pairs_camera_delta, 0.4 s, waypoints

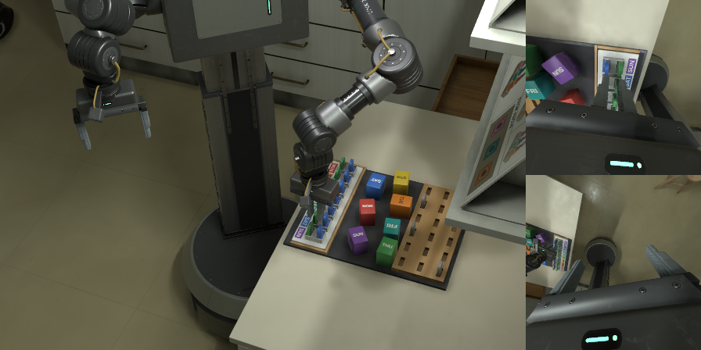R -292 -77 1622, 7 70 72, -97 20 -10, 110. L 131 95 2003, 7 70 71, -86 -31 39, 16. Base. Camera 1606, -7 -70 -71

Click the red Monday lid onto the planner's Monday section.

R: position x=+1 y=+0 z=+0 rotation rx=+0.0 ry=+0.0 rz=+0.0 | L: position x=+74 y=-26 z=+15 rotation rx=+2.9 ry=+23.4 rz=+24.3 grip=+44 | base forward=+0 left=+0 turn_left=+0.0
